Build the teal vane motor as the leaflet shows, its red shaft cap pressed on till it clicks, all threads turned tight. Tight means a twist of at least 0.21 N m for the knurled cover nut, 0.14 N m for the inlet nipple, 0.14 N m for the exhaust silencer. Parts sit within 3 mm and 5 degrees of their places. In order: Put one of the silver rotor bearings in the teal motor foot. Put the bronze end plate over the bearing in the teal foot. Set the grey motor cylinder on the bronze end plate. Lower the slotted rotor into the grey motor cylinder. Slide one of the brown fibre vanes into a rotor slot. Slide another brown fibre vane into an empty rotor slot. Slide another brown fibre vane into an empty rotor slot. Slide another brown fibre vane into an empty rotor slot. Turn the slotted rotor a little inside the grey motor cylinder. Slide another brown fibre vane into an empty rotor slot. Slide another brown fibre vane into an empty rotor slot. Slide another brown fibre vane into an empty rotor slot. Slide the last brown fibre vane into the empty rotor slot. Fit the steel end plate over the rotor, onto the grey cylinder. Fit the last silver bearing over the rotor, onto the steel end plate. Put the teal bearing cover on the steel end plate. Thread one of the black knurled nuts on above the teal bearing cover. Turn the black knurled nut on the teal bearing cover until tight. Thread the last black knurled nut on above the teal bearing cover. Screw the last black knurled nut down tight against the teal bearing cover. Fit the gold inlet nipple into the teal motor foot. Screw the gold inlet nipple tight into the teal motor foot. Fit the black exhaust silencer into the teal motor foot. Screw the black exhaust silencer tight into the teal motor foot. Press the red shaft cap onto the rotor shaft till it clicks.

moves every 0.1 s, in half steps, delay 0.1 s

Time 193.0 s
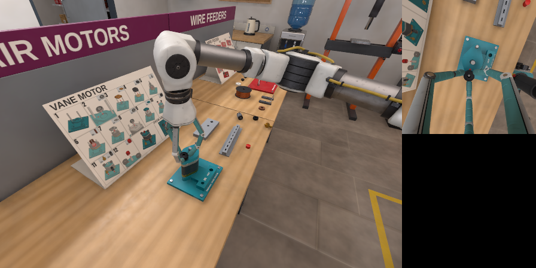C538 R493598355504599510566505425024t500481699i516509699m485509698e572540380

R499498497510652512500
R499498497511652515500m503497499
R501500496513654516500
R501500496513654516500e492500493
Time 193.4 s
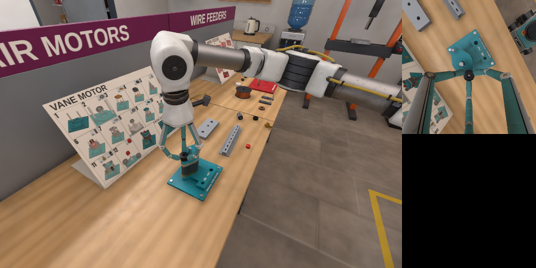C538 R493598355505599511500511401024t500481699i516509698m485509698e571539379

R501500496513654516500
R501498498513644516500i494499498
R501498498510606512500
R501498498506562507500t500502499i496499499m503498499
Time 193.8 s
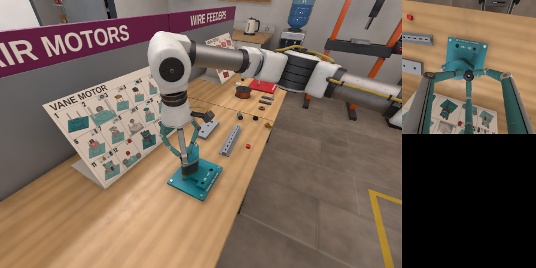C538 R493598354507599513426514434024t500481699i515508698m484509698e570539378

R501498498503526503500i498500500m502498500
hold
hold
Ri497499500
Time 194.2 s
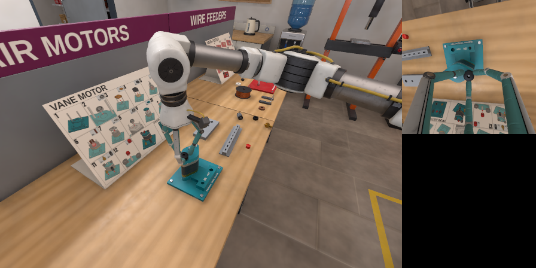C538 R493598355507599514411513456025t500481699i516509698m484509699e569539378

Rt500501500i498499500
R501494498i499500500m501500500
R503492499500492500500t500499500i500500499m499500500
R503490499497452492500t500499500i501501500m498501500
R501492496492404486500t500498500i501501500e502478501
R501494496490364481500e502474501
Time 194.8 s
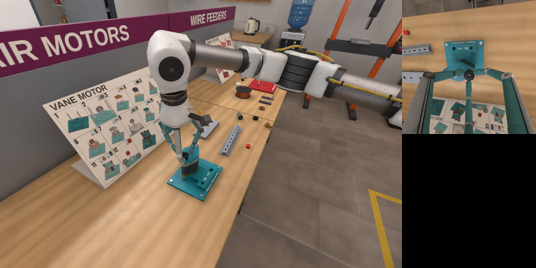C538 R493598355507599514417514446028t500479699i517510698m482509699e569539378

R501496496489346479500
R501496498489338479500m499501500
R501498498487338478500i501500500
R501498498487336478500t500499500i502501501m499501500
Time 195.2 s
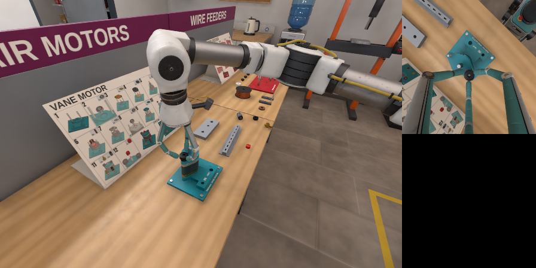C538 R493597355507599514484515402030t500478699i518510698m481510699e570535378

R501498496488336476500
R501498496489336479500m499501500
R501498496489336479500
R501498496489336479500
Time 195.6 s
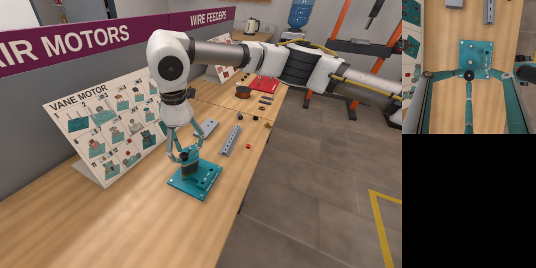C538 R493598355507599514567505426033t500477699i519511699m480511699e570535378

R503496497488336476500
R501496496488336476500i501501500
R501496496488336476500
R501498498487336478500
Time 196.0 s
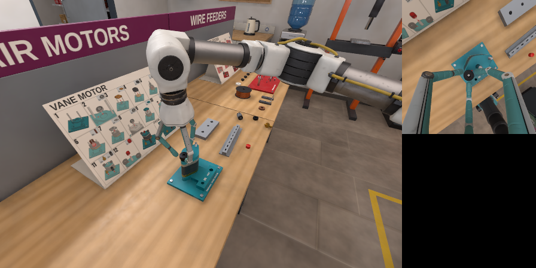C538 R493597355508599514599491505033t500477699i520512699m480512699e570534378

R501498498487336478500
R501498498487338478500
R501498496487338478500
R501498496487336478500
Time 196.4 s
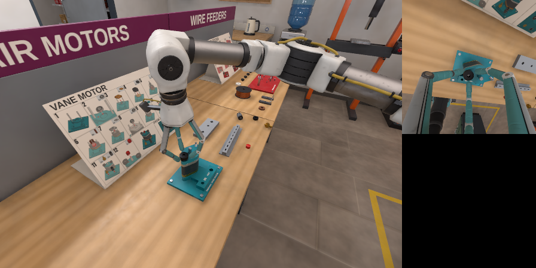C538 R493597355508599514557484581034t500477699i520512699m480512699e570534378

R501498496487336478500
R503498499487336478500
R501498498489336479500
R501500498489336479500
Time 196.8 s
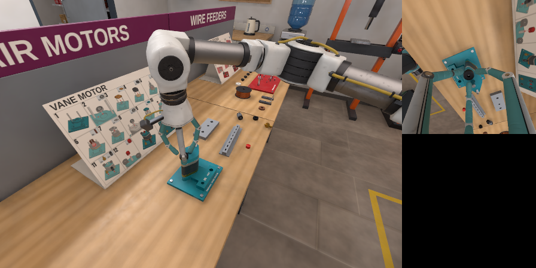C538 R493598355507599514472489595034t500477699i520512699m480512699e570533378

R501500496487336478500t500502500i498499500m501499500
R501502496488336476500t500504500i497498500m503498500
R503504497490344477500t500504500i497498500
R501502496493386485500t500504500i497498500m503498500
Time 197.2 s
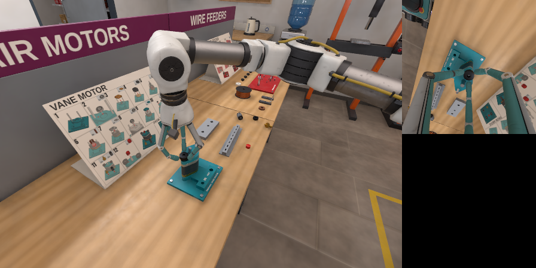C538 R493598355507599514408501538029t500480699i518511699m482510699e570533378

R501500498497442492500t500499500i497498500m503498500
R501498498501522503500t500503499i496498499m504498499
R501498498507588511500t500506498i494496498m507497498
R501498496510634519500i493496498
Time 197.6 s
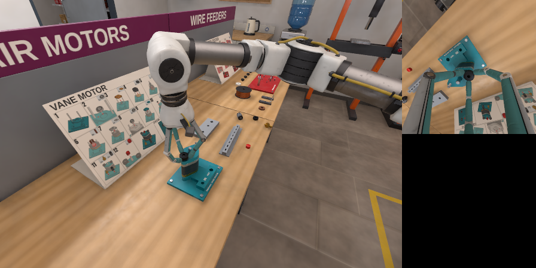C538 R493599355507599514401506512025t500481699i517509699m484509699e570533378

R501498496513654522500i493498498m505496498e502500501
R501498496512660524500t500504500i494499499m503497499
R501498498512662524500t500504499m504496498
R501498498512664524500t500503499
